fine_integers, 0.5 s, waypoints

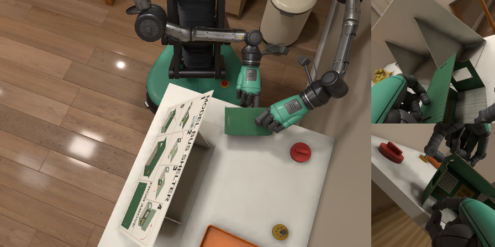R 395 192 -17, 40 -3 -92, 91 -6 40, 0, tips 33 78 95, 29 110 121, 5 41 64, -10 38 59, -22 38 54. L 486 224 79, 10 -30 -95, -44 84 -31, 28, tips 17 -17 106, 16 -76 108, 6 -44 74, -10 -40 66, -21 -39 59. Base. Camera 820 31 1049, -31 -5 -95, -3 100 -5
39457,19162,-1698,20536,19230,4031,0,3319,7784,9498,2868,11012,12124,540,4050,6414,-979,3761,5905,-2207,3772,5433,48602,22411,7944,-7152,29884,-4939,2756,1659,-1735,10643,1604,-7628,10797,637,-4353,7413,-967,-3978,6598,-2094,-3886,5921,0,0,0

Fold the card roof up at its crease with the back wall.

39474,19051,-2118,20614,19305,3794,0,3298,7830,9494,2807,10199,12353,542,4058,6416,-1016,3736,5908,-2190,3737,5499,47115,21435,7286,-7240,29783,-6641,2733,1566,-1685,10710,1604,-7597,10791,635,-4371,7368,-972,-3971,6547,-2144,-3892,5886,0,-9,-1
